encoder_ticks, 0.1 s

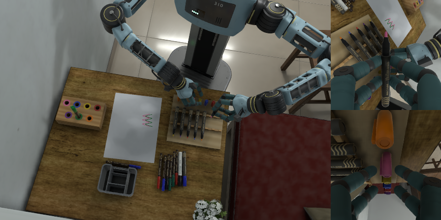R joints 81 22 -94 98 101 -53 -126, 396 103 55, -15 57 -81, -97 -26 0, 25, tips 18 -21 131, 19 21 131, -19 21 131, -19 -21 131. L joints 97 81 -97 115 -52 57 -86, 449 202 167, 17 -72 -67, -37 -68 64, 6, tips 18 11 130, 19 -12 130, -19 -12 130, -19 11 130. Torso joints 576. Base. Camera 957 171 1235, -36 -13 -93, -44 90 4
2974,2294,974,3160,3199,1448,615,25,18,-21,131,19,21,131,-19,21,131,-19,-21,131,3150,2975,943,3354,1460,2693,1066,6,18,11,130,19,-12,130,-19,-12,130,-19,11,130,576,0,0,2048

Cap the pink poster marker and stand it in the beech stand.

2974,2294,974,3160,3199,1448,615,14,18,-15,131,19,15,131,-19,16,131,-19,-15,131,3150,2975,943,3354,1460,2693,1066,0,19,-24,105,19,38,73,-19,36,73,-19,-37,77,576,0,0,2048
